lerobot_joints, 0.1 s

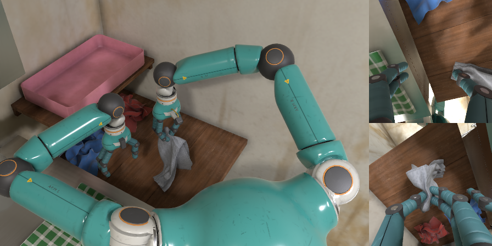R joints 137 30 -106 82 -53 71 142, 470 52 1004, -1 1 -100, -28 96 1, 3, tips 0 -15 145, 12 5 146, -12 5 147. L joints 87 71 -55 116 -86 97 -3, 435 215 958, 0 0 -100, 38 -93 0, 90, tips 0 54 146, 12 -53 147, -12 -53 147. Torso joints 442. Base. Camera -352 259 1848, 70 -22 -68, -29 -96 2
{"right_j1.pos": 137.4, "right_j2.pos": 30.2, "right_j3.pos": -105.8, "right_j4.pos": 82.1, "right_j5.pos": -52.9, "right_j6.pos": 71.3, "right_j7.pos": 141.6, "right_grip.pos": 2, "right_thumb_x.pos": 0.0, "right_thumb_y.pos": -15.1, "right_thumb_z.pos": 145.5, "right_index_x.pos": 11.5, "right_index_y.pos": 5.4, "right_index_z.pos": 146.4, "right_middle_x.pos": -11.5, "right_middle_y.pos": 4.6, "right_middle_z.pos": 146.6, "left_j1.pos": 86.6, "left_j2.pos": 71.0, "left_j3.pos": -54.8, "left_j4.pos": 116.4, "left_j5.pos": -85.7, "left_j6.pos": 96.6, "left_j7.pos": -2.6, "left_grip.pos": 71, "left_thumb_x.pos": 0.0, "left_thumb_y.pos": 53.9, "left_thumb_z.pos": 145.7, "left_index_x.pos": 11.5, "left_index_y.pos": -52.7, "left_index_z.pos": 147.0, "left_middle_x.pos": -11.5, "left_middle_y.pos": -52.9, "left_middle_z.pos": 146.6, "t1.pos": 441.9, "forward.pos": 0.0, "left.pos": 0.0, "turn_left.pos": 0.0}

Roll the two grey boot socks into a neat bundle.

{"right_j1.pos": 138.6, "right_j2.pos": 28.4, "right_j3.pos": -104.1, "right_j4.pos": 81.7, "right_j5.pos": -52.5, "right_j6.pos": 73.2, "right_j7.pos": 138.9, "right_grip.pos": 0, "right_thumb_x.pos": 0.0, "right_thumb_y.pos": -3.3, "right_thumb_z.pos": 140.7, "right_index_x.pos": 11.5, "right_index_y.pos": -3.4, "right_index_z.pos": 142.4, "right_middle_x.pos": -11.5, "right_middle_y.pos": -3.8, "right_middle_z.pos": 142.7, "left_j1.pos": 86.6, "left_j2.pos": 71.0, "left_j3.pos": -54.8, "left_j4.pos": 116.3, "left_j5.pos": -85.7, "left_j6.pos": 96.6, "left_j7.pos": -2.6, "left_grip.pos": 71, "left_thumb_x.pos": 0.0, "left_thumb_y.pos": 54.1, "left_thumb_z.pos": 145.7, "left_index_x.pos": 11.5, "left_index_y.pos": -53.0, "left_index_z.pos": 146.9, "left_middle_x.pos": -11.5, "left_middle_y.pos": -53.3, "left_middle_z.pos": 146.5, "t1.pos": 441.8, "forward.pos": -0.1, "left.pos": -0.1, "turn_left.pos": 0.0}
